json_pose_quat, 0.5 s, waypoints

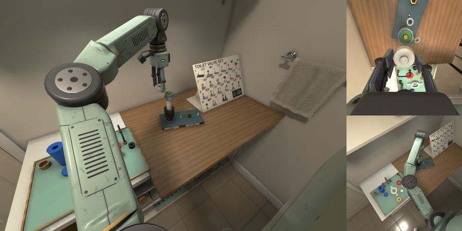R 742 -288 1053, -1 1 -100, -100 5 1, 49. Base. Camera 228 -45 1342, 65 -40 -64, -52 -85 0
{"arm": {"position": [0.742, -0.288, 1.053], "rotation": [0.001, -0.691, 0.723, 0.005], "gripper": 0.049}, "base": [0.000, 0.000, 0.000]}

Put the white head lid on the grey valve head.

{"arm": {"position": [0.737, -0.330, 1.044], "rotation": [0.004, -0.720, 0.694, 0.001], "gripper": 0.046}}
